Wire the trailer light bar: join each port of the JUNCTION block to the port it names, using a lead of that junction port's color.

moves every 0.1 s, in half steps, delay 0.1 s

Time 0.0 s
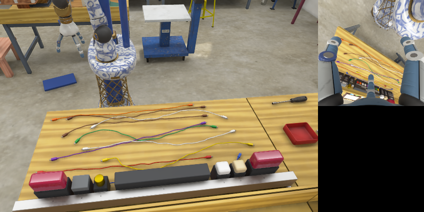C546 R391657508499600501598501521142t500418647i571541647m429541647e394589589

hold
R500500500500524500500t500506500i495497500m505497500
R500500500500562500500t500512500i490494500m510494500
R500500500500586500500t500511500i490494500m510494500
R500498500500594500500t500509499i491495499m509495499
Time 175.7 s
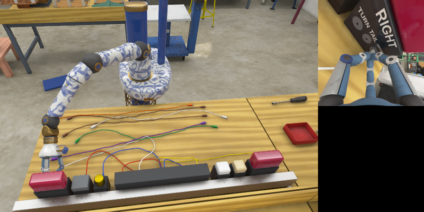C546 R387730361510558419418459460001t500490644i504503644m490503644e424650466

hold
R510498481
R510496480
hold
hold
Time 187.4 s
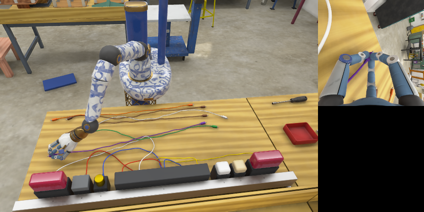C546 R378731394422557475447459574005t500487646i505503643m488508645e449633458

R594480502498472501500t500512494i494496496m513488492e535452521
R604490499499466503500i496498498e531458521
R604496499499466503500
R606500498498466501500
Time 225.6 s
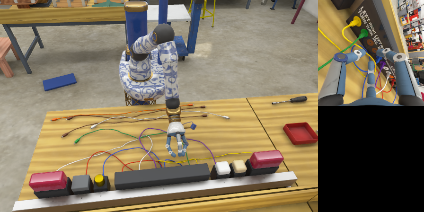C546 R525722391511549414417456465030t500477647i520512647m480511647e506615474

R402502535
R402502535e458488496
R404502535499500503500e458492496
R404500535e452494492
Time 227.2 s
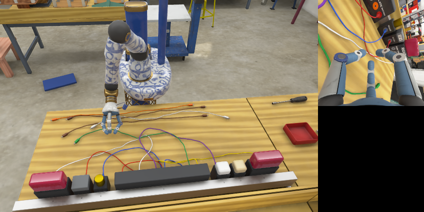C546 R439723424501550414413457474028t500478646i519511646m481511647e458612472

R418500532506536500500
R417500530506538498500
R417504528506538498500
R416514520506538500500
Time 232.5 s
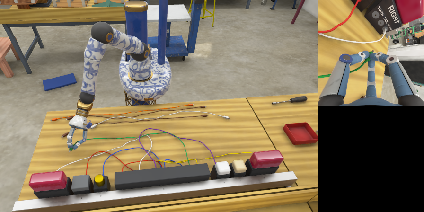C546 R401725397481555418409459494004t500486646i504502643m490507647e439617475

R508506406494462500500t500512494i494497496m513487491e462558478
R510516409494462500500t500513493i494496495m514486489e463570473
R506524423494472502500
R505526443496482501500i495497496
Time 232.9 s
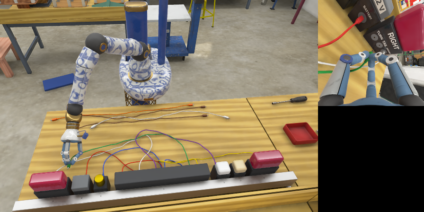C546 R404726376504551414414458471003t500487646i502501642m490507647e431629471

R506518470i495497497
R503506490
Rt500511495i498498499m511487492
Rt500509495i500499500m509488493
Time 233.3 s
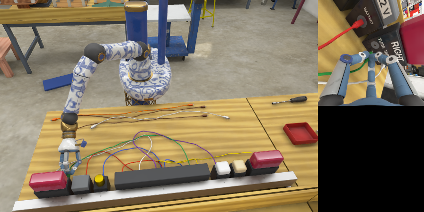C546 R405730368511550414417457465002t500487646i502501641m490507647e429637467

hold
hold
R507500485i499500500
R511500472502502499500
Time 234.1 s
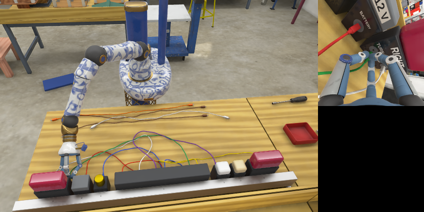C546 R406730364510550414417458465003t500487646i503501642m490507647e431639465

R502500489
R503500490t500511495i499499499m509488493
R503502490t500512494i498498498m511487491
R503502490t500513493i496497497m513486490
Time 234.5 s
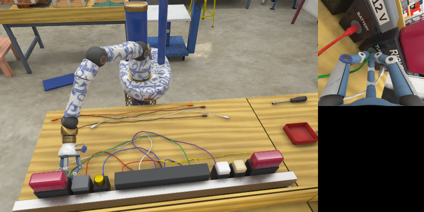C546 R407730362510551414417457465003t500487646i502501642m489507647e431640464

Rt500514493m514486490
hold
hold
R501500497t500507497i498499499m507493496
R501500502t500499500i500499500m501500500
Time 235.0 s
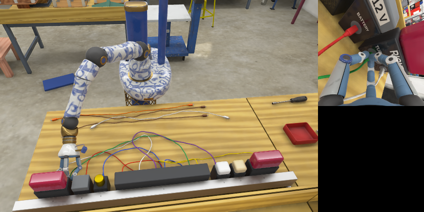C546 R407730361510551414417457465002t500487646i502501641m489506647e431640464

Ri501501500m499500500
Rt500498500i502501500m499500500
Rt500498499i503502500m498500499
R499502503t500497499i503502500m498501499
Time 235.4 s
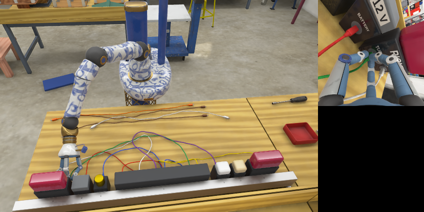C546 R407730362510550414417457465006t500484647i503501641m487508647e431640464

R497506516t500497500i503502501m497501500
R495510527500498500500t500502501i506504506m499500500
R496506518i504503505
Rt500504500i502501504
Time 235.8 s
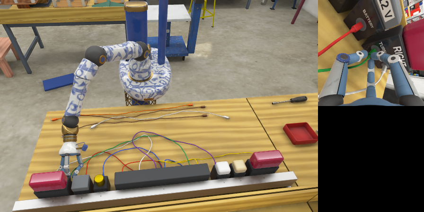C546 R406732365511550414417457464013t500483647i508505645m485508647e430640465

R500498500t500505500i497499501
Rt500505500i496498500
Rt500501500i499499500m501500500
Rt500510495i488492492m513493494
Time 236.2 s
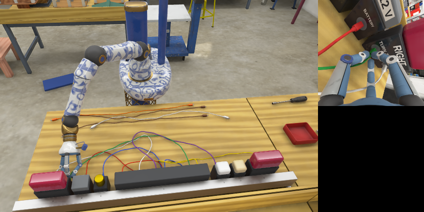C546 R406731365511550414417457464009t500487647i508505647m486508646e430639465

R501498496t500515491i481488487m520489489
R502498493t500513493i484490489m515491491
R504498488t500505497i493495495m506497497
R507498483t500502499i496498498m503499499
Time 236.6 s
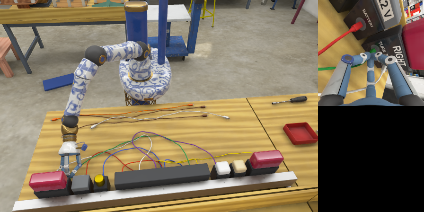C546 R406731365511550414417457464000t500491645i503502645m491504644e430639465

R510498480t500501502i504503503m496504503
R510500480
Rt500502499i497498499m504499499
Ri495497497m505498498
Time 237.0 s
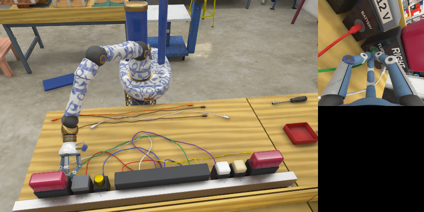C546 R407731364511551415417457464001t500492646i506503646m489506645e431640465

R505502483
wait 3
R507500483
hold
hold
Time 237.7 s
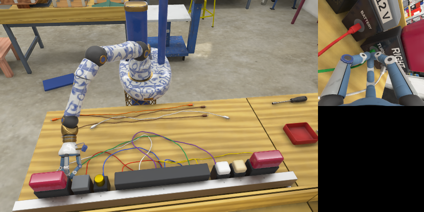C546 R407731364511551415417457464001t500491645i504502645m489504645e431640465

hold
R507498483
hold
R507498483
hold
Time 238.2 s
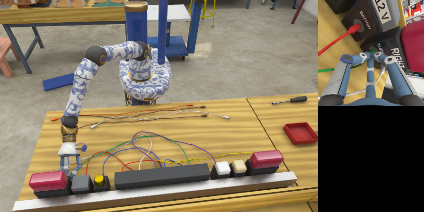C546 R406730363511551415417458464001t500491645i504501645m489504645e431640465

hold
R504500492t500501500i498499498m504500499
R502502499t500495501i505504500m499502500
R501504502t500489502i513508502m494506502
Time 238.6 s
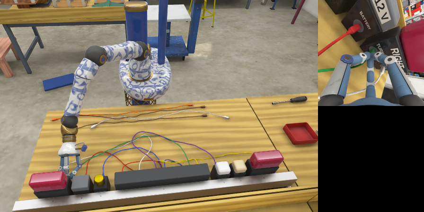C546 R407730363511551415417457464000t500491645i504501645m489505645e431639465

R500500506t500487502i515509502m491506502
R496480518m490506502
R493458534m495503501
R493448558
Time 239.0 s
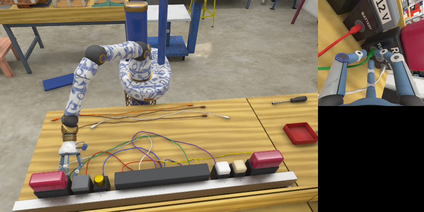C546 R406729365511550414417457464024t500479647i517509646m482510647e430637466

R491448576
R491456580
R490468572
R494484543
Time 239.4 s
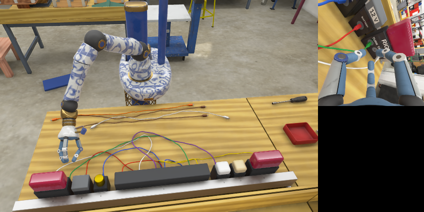C546 R404718380511550414417457465028t500478647i519511647m480512647e431624475

hold
hold
hold
B500501500
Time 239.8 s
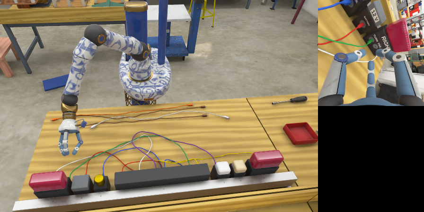C546 R404716385511550414417457464028t500478647i519511647m480512647e431621478

B498506500
B494516500
B490526500
B487534500
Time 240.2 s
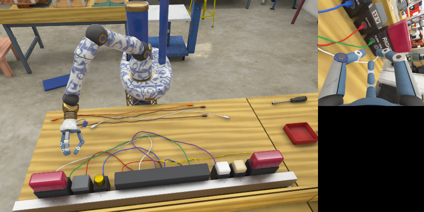C546 R406716387511550414417458464028t500478647i519511647m480512647e434621480

B486537500
B487536500
B489532500
B491524499
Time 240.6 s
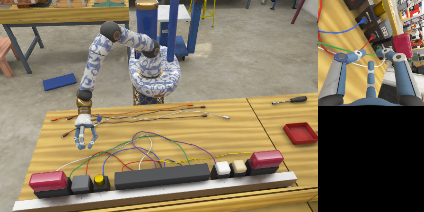C546 R422716395511550414417457464028t500478647i519511647m480512647e448621487

B495513500
hold
hold
hold
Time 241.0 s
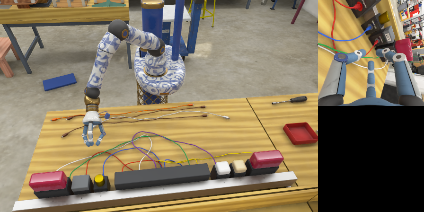C546 R428716398511550414417457464028t500478647i519511647m480512647e455621490

hold
hold
hold
R501504532500504500500
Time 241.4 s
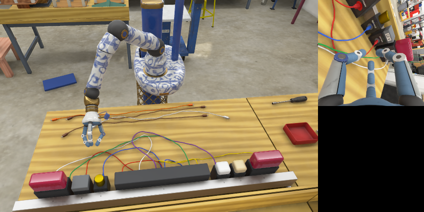C546 R428716398511550414417457464028t500478647i519511647m480512647e455621490

R502508563500510500500
R501506574502520499500
R504508571504530499500
R506510570504536499500
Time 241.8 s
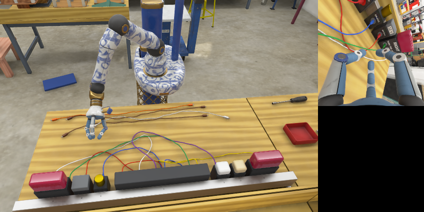C546 R428717411501551414413458474028t500478647i519511647m480512647e456616494

R506510570504538499500
R504510571504538499500
R504510569504538499500
R504508569504538499500
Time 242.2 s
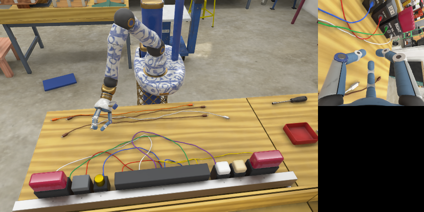C546 R428719426477553418409459498028t500478647i519511647m480512647e463610497

R504508569503536497500
R504510569504538499500
R501514568504538499500
R497522563504538499500
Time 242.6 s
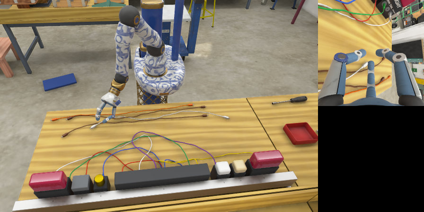C546 R428721442456556429411459523028t500478647i519511647m480512647e469606496

R490530555502536499500
R483538530502530499500
R481542507502520499500
R487528498502510499500
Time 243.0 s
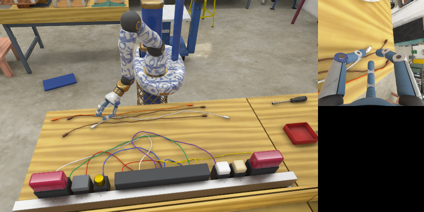C546 R425728452441557443419459542028t500478647i519511647m480512647e470610491

hold
R500500500
hold
hold
hold
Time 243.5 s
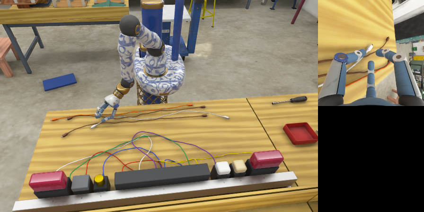C546 R424731452440558445420459544028t500478647i519511647m480512647e469613488

R480500480500500489500t500498500i502501500m499501500
R459502462502498476500
R449500455504496471500
R449500453504494469500
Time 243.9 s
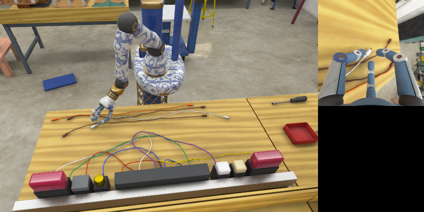C546 R418732447447565445416468543031t500476647i520512647m480512647e467612491

R448504455504496469500
R450512461504496471500
R466522476503496480500
R485530493
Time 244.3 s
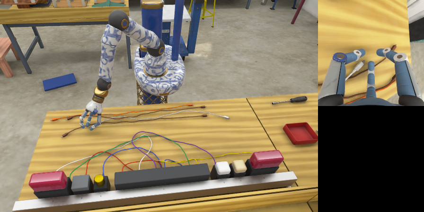C546 R408734437464576446410486540032t500476647i521512647m479512647e455613499

R502522510496500501500
R511510526493502509500
R522504532490504519500e530502466
R531504527489506528500m498499500e541510449
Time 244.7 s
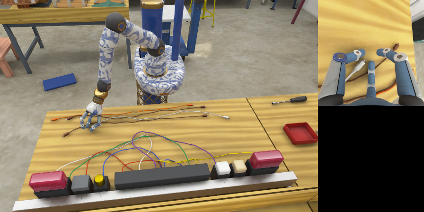C546 R408738440462573443410485541031t500476647i521512647m481513647e451616499

R528506518494504530500m497499500e538518448
R519508512501504527500m496498500
R518510508503504526500m495498500
R517508507503502526500m493498501
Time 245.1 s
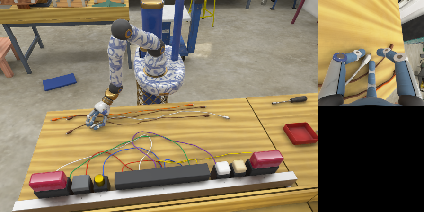C546 R413739444446562443416468544031t500476647i521512647m483513646e459619489

R513508506504502516500
R506506504t500504501i495497500m501496501
Rt500508501i490495500m507493501
Rt500510501i490494500m508492501
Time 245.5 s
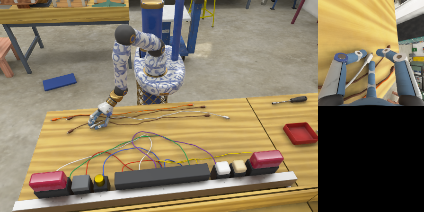C546 R415739445440557444420459544026t500480646i519511647m482513646e464622483

Rt500501500i498499499m501496499
Rt500505498i493496497m506494497
Rt500508497i491495496m509492495
Rt500508497i491495496
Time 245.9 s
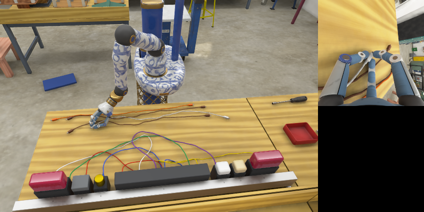C546 R415739445440557444420459544008t500487646i509505645m490509646e464622483

R500502500t500506498i496497498m505494497
R500506500t500503499i501501501m502495498
R500508500t500504499i501501501m503494498
R500510500t500504498i499500500m504493497
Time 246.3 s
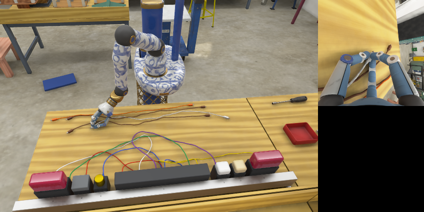C546 R415740445440557444420459544006t500489646i506504644m490511646e464623482

R498510501t500504498i498499499m505492496
R498510501t500505498i497498499m506491496
R498510501i497497498
R498502501
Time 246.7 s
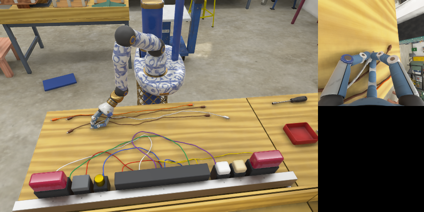C546 R415740445440557444420459544005t500490645i506504644m491511646e463623482

R498490501
R498472501
R500454500
R501458502i499499499
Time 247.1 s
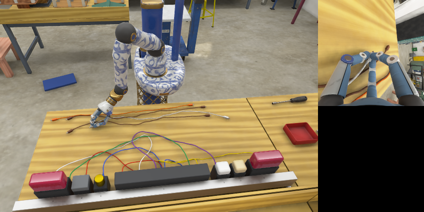C546 R415736445440557444420459544005t500489646i505503643m490510646e465620484

R500480500t500504498i500499500m504493497
hold
R500500500
Ri499500500
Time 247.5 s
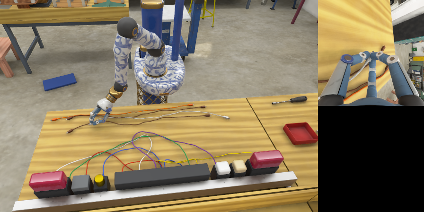C546 R415732445440557444420459544005t500488647i506503644m490510646e467615487

Rt500503498i501501500m503494498
hold
R511498490t500506498i499499500m505493497
R533496473500498500500t500507497i498499499m506493496
R553494459498488501500
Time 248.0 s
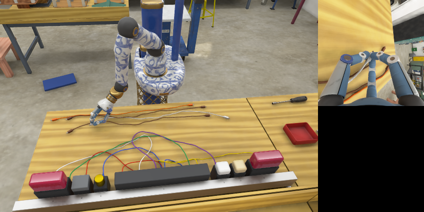C546 R417732443440557444420459544006t500488647i506503644m490510647e467615487

R566492448497474503500i498499499m506493496
R573490444497466503500t500507496i497498498m508491495
R574490441496464501500t500508496i495497497m510490494
R572490442496462501500t500510495i494496496m511489493
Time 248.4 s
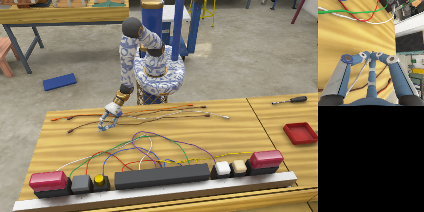C546 R432730431451555432414458528005t500489646i505503643m490510646e472615485

R572490442496462501500t500511495i493496496m512489492
R574490441496462501500t500512494i492495495m514488491
R574490441496462501500t500513493i491495494m514487490
R572490440496462501500
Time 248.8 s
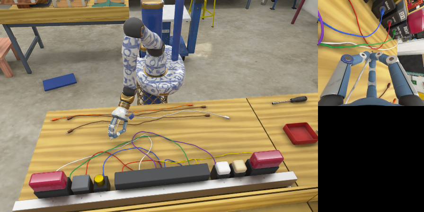C546 R449728418472553420409458504003t500489646i504502643m491510646e474614484

R572490440496462501500
R572490442496462501500
R574490441496462501500
R574492439496466501500
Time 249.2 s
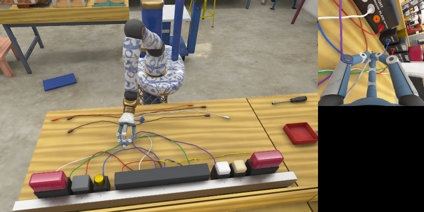C546 R466726405495550414412457480003t500489646i504502643m491510646e475615483

R575494437497472499500
R574502435499482498500
R574510433
R567518439
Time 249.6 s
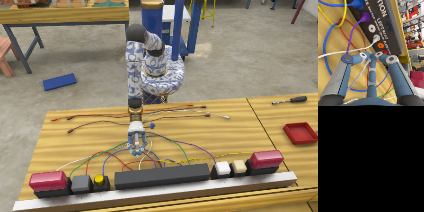C546 R482725390510549413417456466003t500489646i504502643m491510646e477619479

R551522452
R529518468498500501500
R512510487e517512488
hold
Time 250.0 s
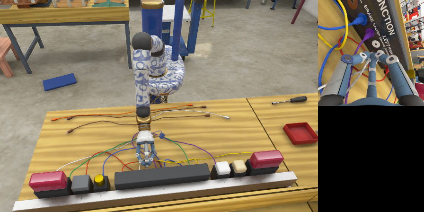C546 R492730381510549413417456465003t500489646i504502643m491510646e484625472

hold
hold
hold
hold
R503500486497504499500
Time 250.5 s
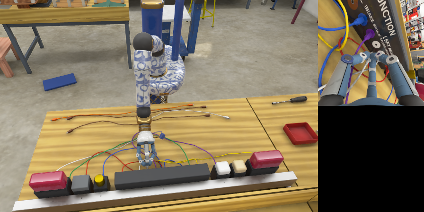C546 R492730381510549413417456466003t500489646i504502643m491510646e485626472

R507500472495508498500
R509502471494508500500
R506500476494508500500
R505500483
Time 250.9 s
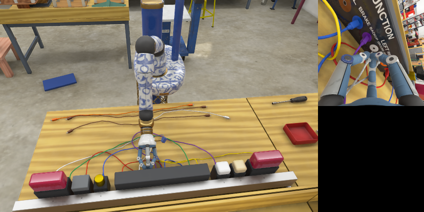C546 R493730375505545411415455472003t500489646i504502643m491510646e489629469

R502500487
R502498487
R502500489
R503500490
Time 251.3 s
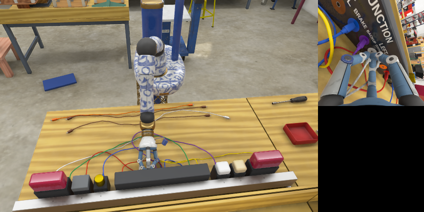C546 R494730373505545411415455473003t500489646i504502643m491510646e489630469

R503500490
R501502491
R501502491
R501502491
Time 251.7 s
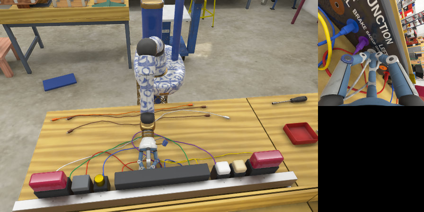C546 R494730372505545411415455473003t500489646i504502643m491510646e489631468

hold
hold
R501500496t500510494i493496495m513489491
R500500500t500503498i501500500m505493496
R500500500t500495500i509505503m497498499
